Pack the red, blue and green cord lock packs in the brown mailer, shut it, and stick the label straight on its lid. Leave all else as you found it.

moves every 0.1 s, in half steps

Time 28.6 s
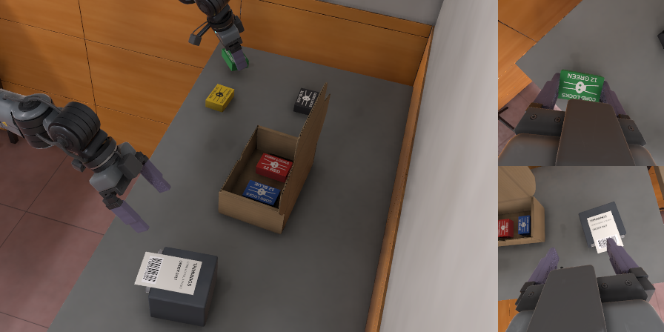C546 R476731435562576481471500404094e363702486 L514762597531594514541500409074e412700616

L517456409500518500500
L518462391500522502500
L517468383500522500500
L517472381498522500500
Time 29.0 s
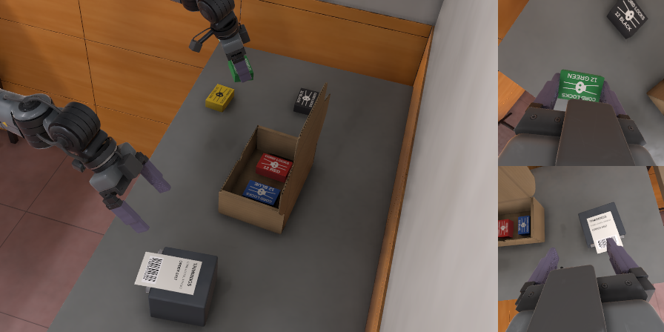C546 R477731435562576481471500404094e363702486 L518753571533594509524501403074e420702611

L519476383498524500500
L519480381498524500500
L517484381500524500500
L517484381500524500500
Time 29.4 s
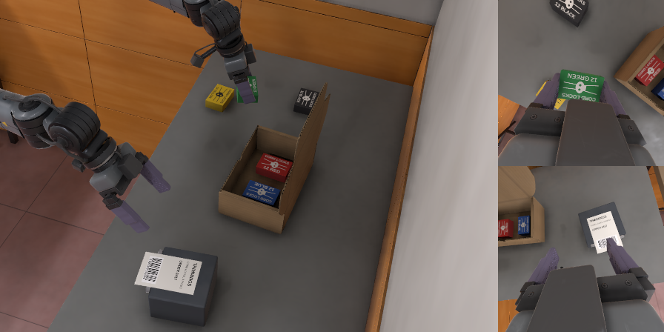C546 R477731435562576481471500404094e362702486 L522749544534594503506501400074e433702601

L517486381498524500500
L517488379498524502500
L517490379500522500500
L517492379500522500500
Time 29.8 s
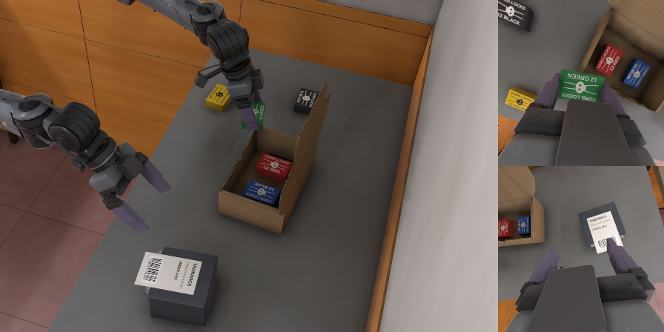C546 R477731435562576481471500404094e362702486 L526746517534594497488501401074e445700587

L517496381498524500500e555474429
L517500381498524500500
L517504385498524500500
L515506389498522500500
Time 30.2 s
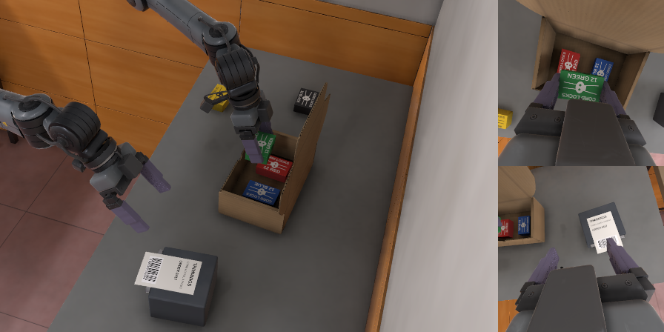C546 R477731435562576481471500404094e362702486 L530747491533594490470500405074e457693571

L510506413498516500500
L508504440498512500500
L505502470
L501500492500502500500
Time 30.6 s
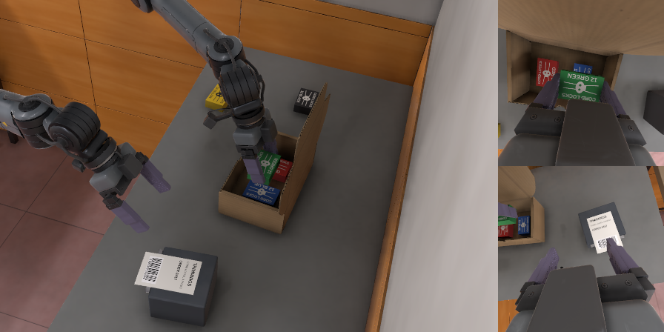C546 R477731435562576481471500404094e362702486 L532748480532594487463500407074e462687560

hold
hold
L502526500
L504552500
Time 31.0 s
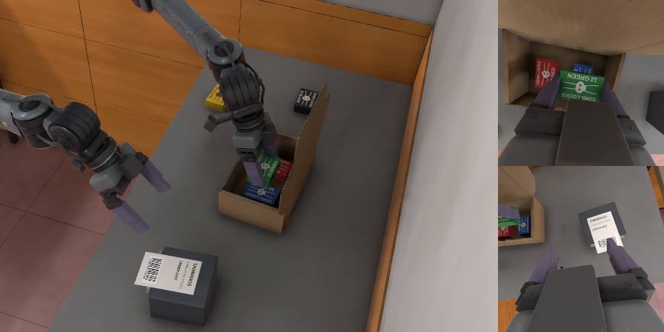C546 R477731435562576481471500404094e363702486 L532750480532594487463500407074e462686559

L502560500
L500554500
L500542500
L500530500500500500510
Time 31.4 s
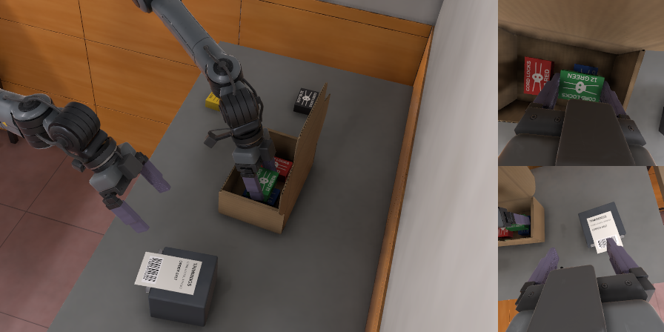C546 R477731435562576481471500404094e363702486 L532763480532594487463500407074e463685557

L500516500
hold
L500500500
hold
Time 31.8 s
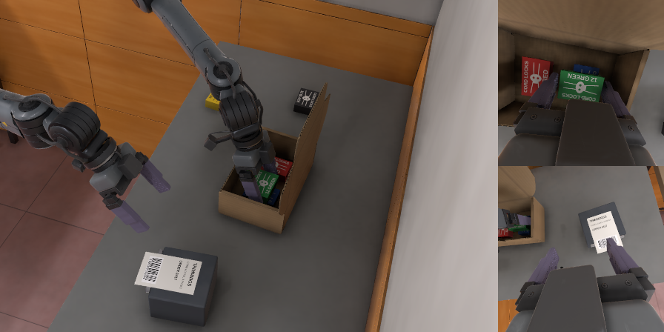C546 R477731435562576481471500404094e363702486 L532764480532594487463500407084e463684556

hold
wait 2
R505520511500500498464 L498474500
R516538522498496496500 L500444502500500498474
R550528527498480498500 L511420513497498490500
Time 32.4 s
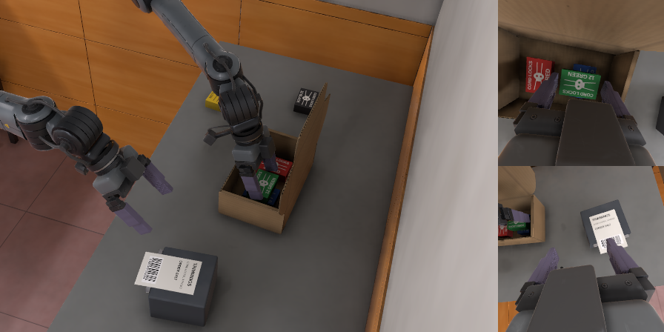C546 R478735437563575482472500404094e362702485 L532758480532594487463500407084e463686558

R590502525500462502500 L524408526494496481500
R613482521502454504500 L549416551487494463500e516516602
R615472517502454504500e653502472 L567434573482498452500e529502635
R611468517501456506500e655488452 L564448588485516464500e520496628
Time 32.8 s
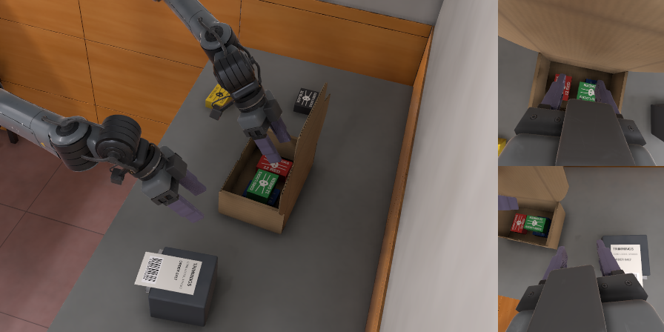C546 R501733442564577502503500400058e388704480 L541740491555581481466501406058e465689579

R608462506499458506500e655472452 L560450586492536481500e508494603
R606456500500462504500e650456460 L563448582497550494500e511486575
R598458503502466504500e634446462 L560452584502560502500e529470553
R576466505502472504500 L552456583503566506500e553450537
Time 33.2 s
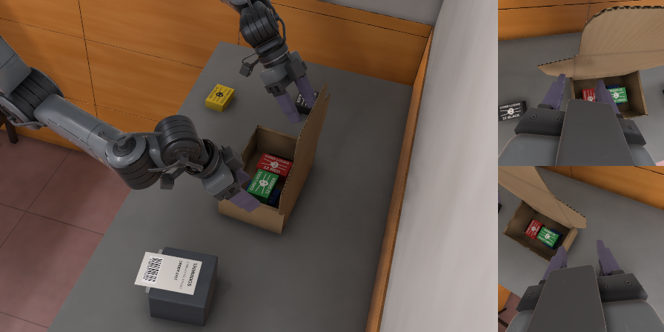C546 R524725443558579520532501405058e420695471 L554729510550576459435502424058e469686598

R554474501500480502500 L543460576503568506500
R526488498500490502500 L532468561503560506500
L522476544503546506500
L510486523502524504500
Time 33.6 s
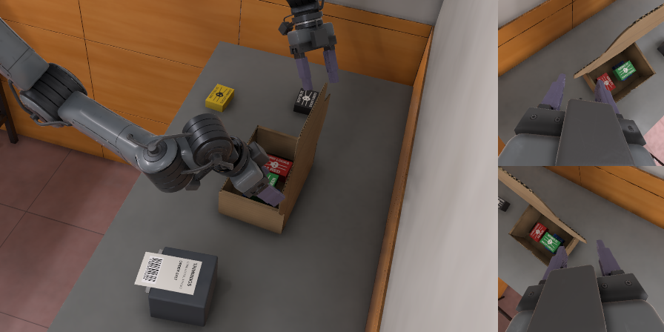C546 R531721443555580526541501409058e429690466 L562721523525579444409500459058e482672601

R498500500 L503496508500508502500
hold
hold
R510512505500500498500 L505514490
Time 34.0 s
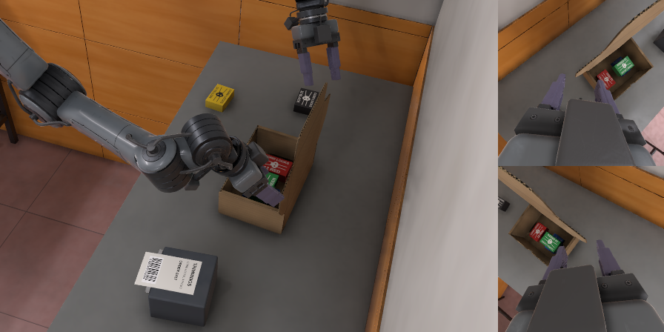C546 R531721443555580526541501409058e429690467 L562721524523579443407499462058e483670601

R519526510 L508528481
R521534510 L507534473500498500500
R523536510498500498500 L511534473
R521534510 L510534477
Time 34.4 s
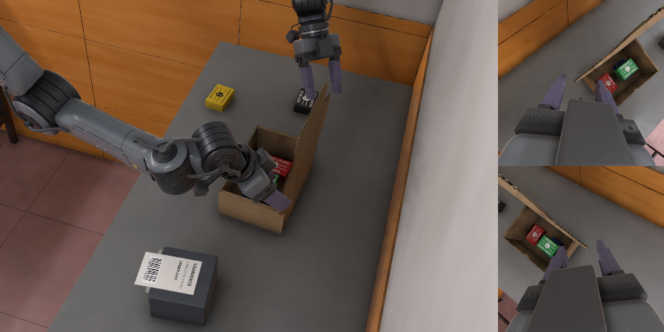C546 R536728446555579526541500409058e426691462 L564728519523579444408499461058e484670595

R519528508500500498468 L508528479500500498468
R512514503 L503516486
L502506496
R500500502
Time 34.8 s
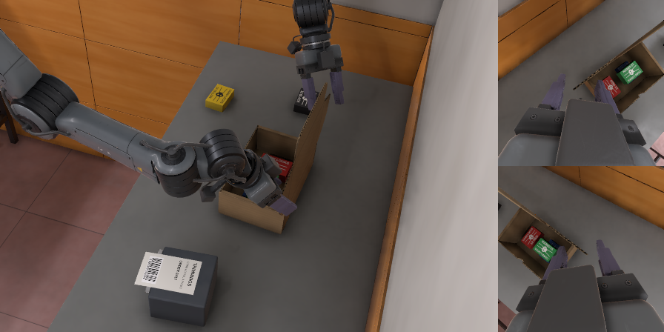C546 R538732446556579526541500409058e426691460 L566732516524579444408500461057e484670592

hold
hold
R498500500498504500500 L498500500500494500500
R491500505498530500500 L490502503500470500500
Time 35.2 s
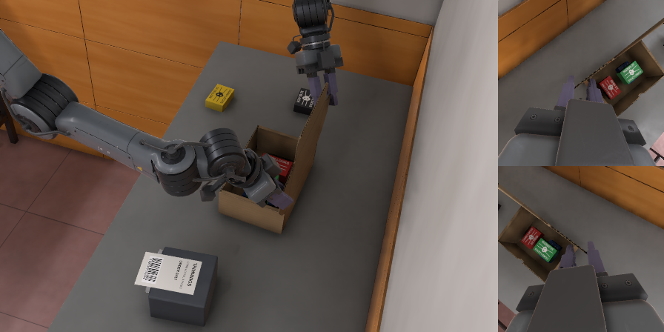C546 R538732447557579525540500409026e426692460 L566732516525579444408500460026e484671592

R481502510500554500496 L477502506500448500494
R474502522502550498500 L467502505500450500500
R480502524502538498490 L470500497498462500490
R490500525500530500500 L475498490498470500500
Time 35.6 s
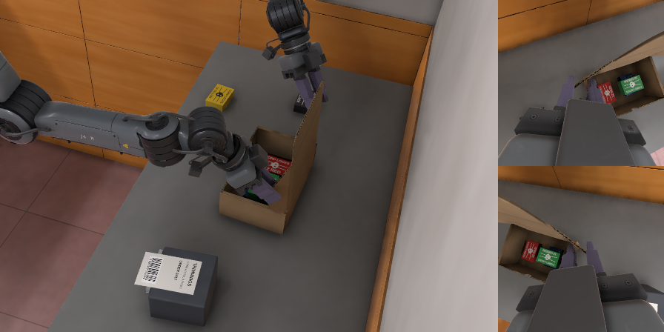C546 R533732449562579503506499400018e412699463 L560732518543579457428501431021e473682598

R491500529500528500496 L473500483498472500492
R491502529502530498500 L476502482498472500500
R493502527502530500496 L476502482500470500496
R497502528500528500500 L478502480500470500500
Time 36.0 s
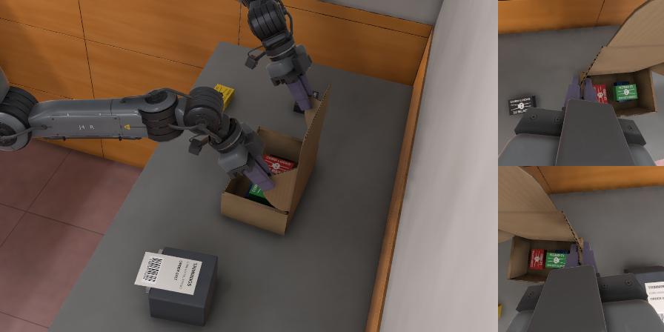C546 R532732455561579490483500401011e408700460 L555732515552579467445500416010e467687598

R502502526500528500489 L482502476500472500489
R506502527500530500500 L484502474500472500500
R504502518500530500500 L490502483500470500500
R501504512500518500500 L493502491500480498500
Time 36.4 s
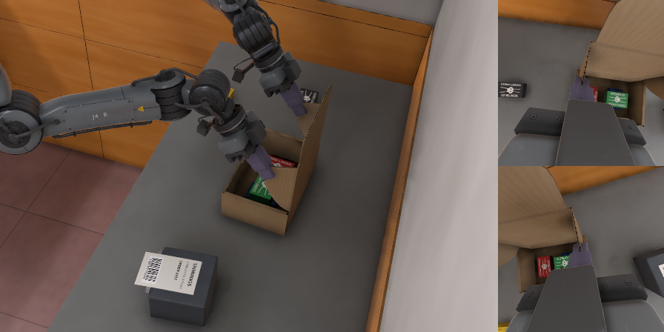C546 R532732461558578477463500407002e413698456 L552732510558579478464500407002e466689594

R497504506498506496500 L494504497498494496500
R489510505495500487500 L490508503495500487500
R483514508492500479500 L483514506492500479500
R477520510489500471500 L477520508489500471500
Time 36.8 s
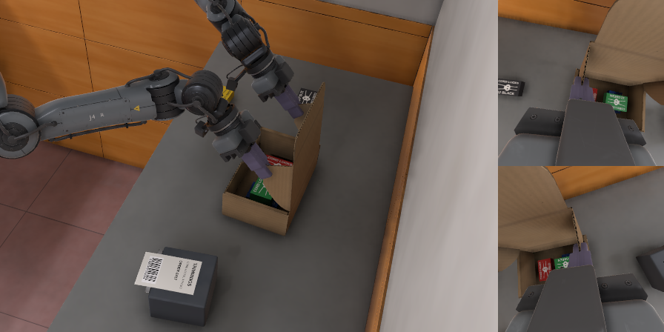C546 R530733462565571472460501408002e410698453 L549733510566571477467500405002e466688600

R475526512485500466500 L473524509487500467500
R475530512485500462500 L473530509485502462500
R475534510484500460500 L473534509484502460500
R475536510484500460500 L473536509484500460500
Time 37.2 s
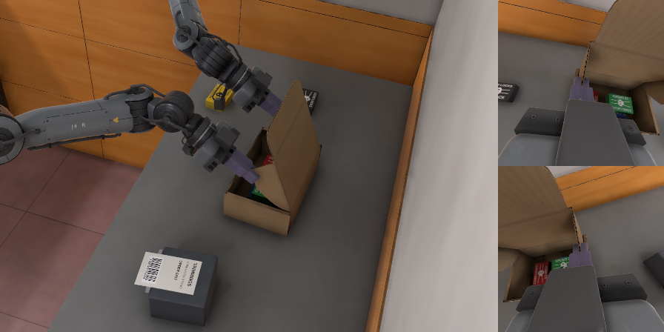C546 R525739464582545465460502408002e402701451 L544739512584546470466499406002e466686606

R477536508484500460500 L477538508484498460500
R483536506485500464500 L481536506485500462500e468532451
R487530505487500469500 L485532505489500469500
R494518503494500483500 L492518501494500483500
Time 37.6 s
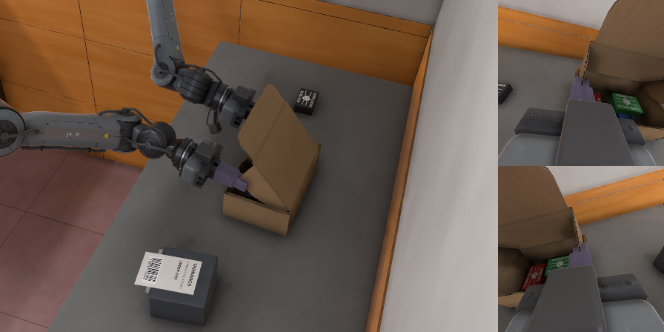C546 R521746466591515462461502408002e401702458 L540746514593516466466498406002e459693596

hold
hold
hold
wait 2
L498504498
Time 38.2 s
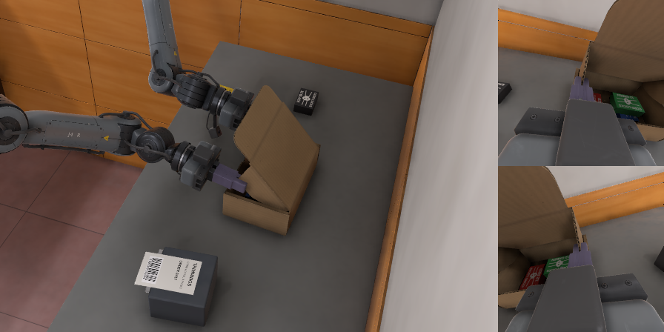C546 R521747466592513462461503408002e401702460 L540747514593514466466498406002e458694595

hold
hold
L500504498500500500522
hold
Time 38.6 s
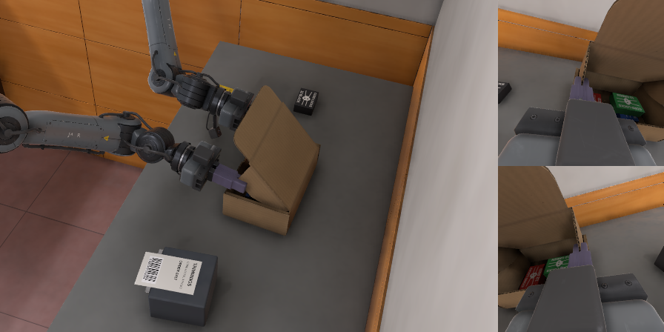C546 R521747466592513462462503408002e401702460 L540747514593514467467498406002e457694595

hold
L500502498
hold
hold
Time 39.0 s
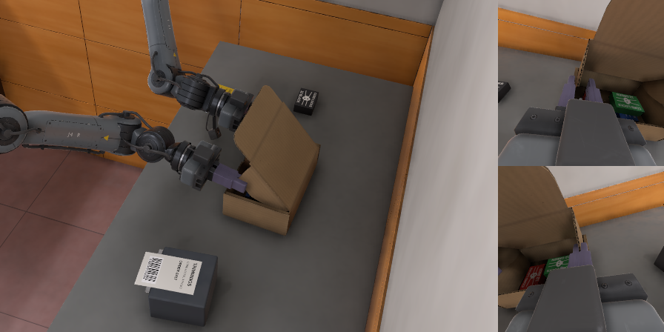C546 R521747466592514462462503408002e401702459 L540747514593514466466498406024e457694594

L496500504
L477496510
L454492518500502500526
L437486524504504500500
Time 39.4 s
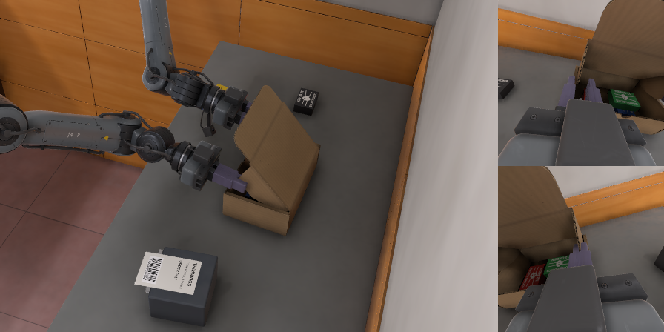C546 R521747466592514462462503408002e401702459 L534746515593514466466498406024e456694598

L437476528514506501500e498486560
L458458524532516501500e525464575
R500502500500502500500 L482442520546526500500e546442587
L492436517554530501500e552428585
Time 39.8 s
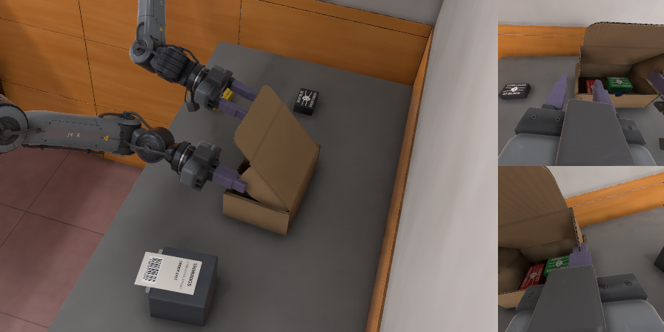C546 R521747466592513462461503408002e401702460 L524738521588523459455518412050e460687615

L493436509556530503500
L497440492556530503500
L500442474556532501500
L505446448552530503500
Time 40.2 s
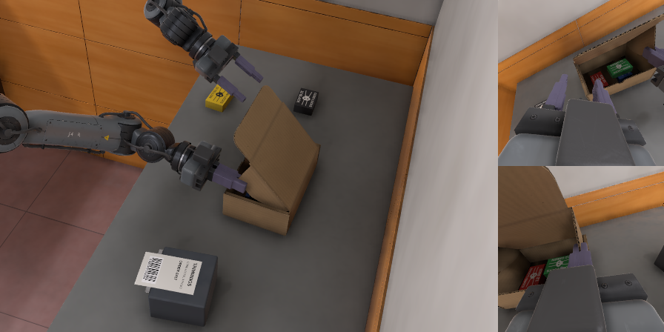C546 R521747466591513462461503408002e401702460 L523724520578544455437549440050e470672626

L509452430550528503500
L510454419548526503500e531502445
L512456421546524502500e503544424
L512456419546524502500e476578391
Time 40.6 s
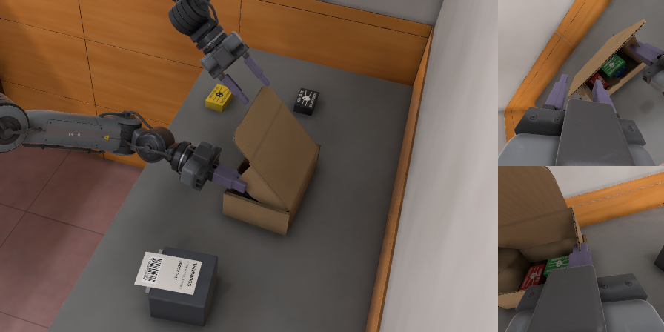C546 R521747466591513462461503408002e401702460 L525715505569559459428563470050e476673615

L512458417548526503500e468580354
L512472417550526503500
L514488419550526503500
L512510433540522502500
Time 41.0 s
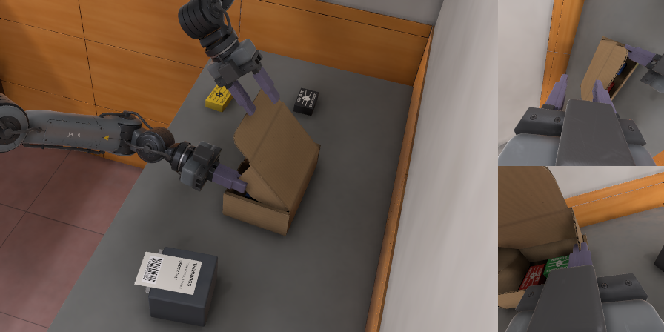C546 R521747466592513462461503408002e402702460 L528708484560575472425565514050e472684581

L508532455528514503500
L496540484516508502500
L480534502
L475532510502500502500
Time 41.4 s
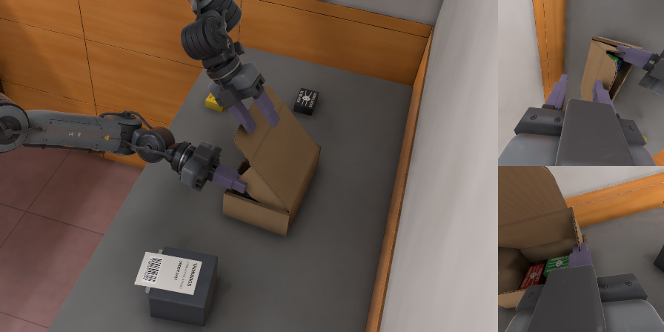C546 R521747466591513462461503408002e402702460 L527715479557579479426561528050e474681574

L479532508503500508500
L484538504503500510500
L488544503503500510500
L496546502503500512500
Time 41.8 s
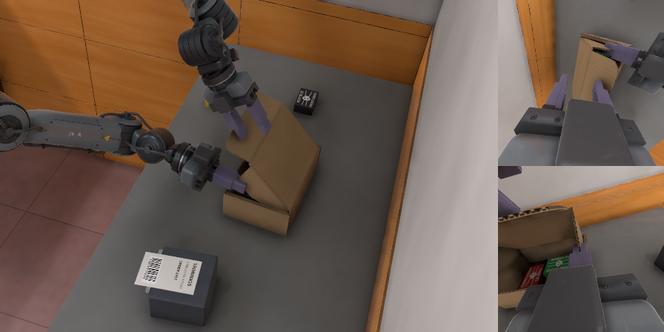C546 R521747466591512461461503408002e402702461 L524722480552583481423556530049e471684573

L502544498503500512500
L502542498503500510500
L496540500503500510500
L492532501503500508500
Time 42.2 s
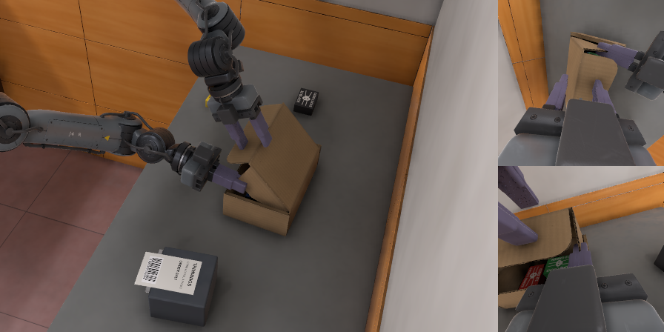C546 R521747466591512461461503408002e402702461 L525730480545588483418548531049e469684570

hold
L500492502
L504470500
L506470501
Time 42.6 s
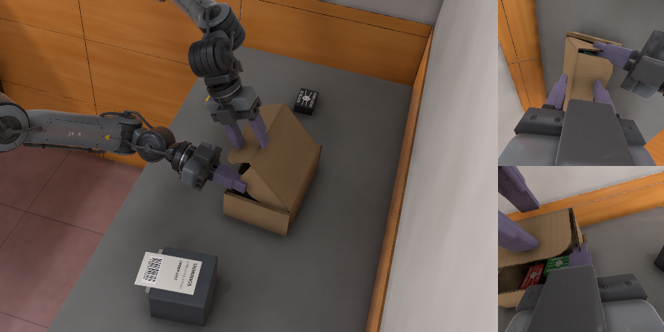C546 R521747466591514461461503408002e402702460 L524729480543589484417546532050e468685568

L506484501
hold
L502500500
R498500500500500500522
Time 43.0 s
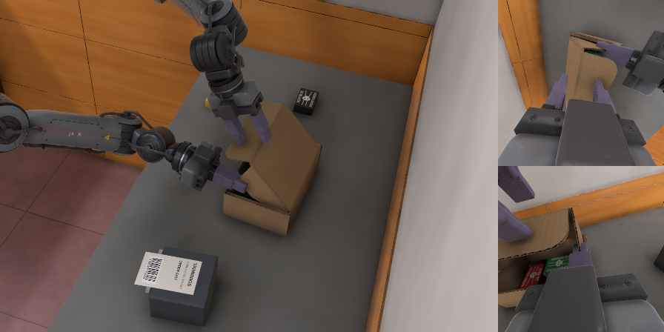C546 R521747466591513462461502408002e402702460 L524726480543589484417546532050e468685567

hold
hold
hold
hold
